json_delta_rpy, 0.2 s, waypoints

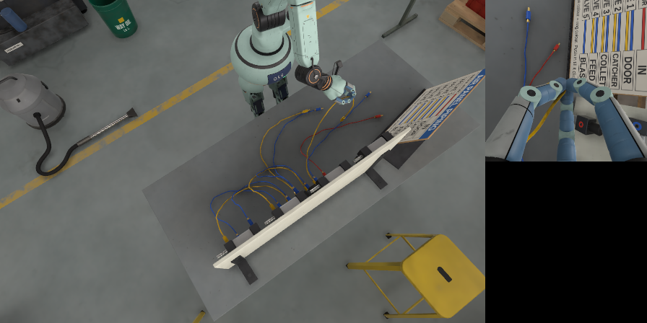R 470 67 1060, 40 65 -65, 91 -19 37, 0, tips 0 -6 148, 5 3 148, -6 5 147. Base. Camera 835 -601 2083, -35 14 -93, 55 83 -8

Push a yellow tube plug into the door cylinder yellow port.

{"arm": {"position": {"x": -13.6, "y": 12.3, "z": -11.0}, "rotation": {"roll": 0.0, "pitch": 0.0, "yaw": 7.0}, "thumb": {"thumb_x": 0.0, "thumb_y": 12.6, "thumb_z": -6.2}, "index": {"index_x": -13.4, "index_y": -8.3, "index_z": -8.8}, "middle": {"middle_x": 13.5, "middle_y": -8.6, "middle_z": -8.0}}, "base": {"forward": -0.2, "left": -0.3, "turn_left": 0.0}}
